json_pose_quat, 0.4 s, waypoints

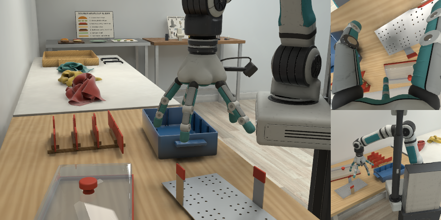R 290 407 1023, 1 -1 -100, 74 67 0, 158, tips 0 -90 147, 113 -37 129, 53 73 147, -53 73 147, -113 -37 129. Base. Camera 196 1197 1262, 20 -94 -26, -98 -21 0
{"arm": {"position": [0.290, 0.407, 1.023], "rotation": [0.005, 0.405, 0.914, -0.003], "gripper": 0.158, "thumb": [0.000, -0.090, 0.147], "index": [0.113, -0.037, 0.129], "middle": [0.053, 0.073, 0.147], "ring": [-0.053, 0.073, 0.147], "little": [-0.113, -0.037, 0.129]}, "base": [0.000, 0.000, 0.000]}

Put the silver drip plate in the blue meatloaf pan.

{"arm": {"position": [0.232, 0.524, 1.002], "rotation": [0.003, 0.475, 0.880, -0.001]}}
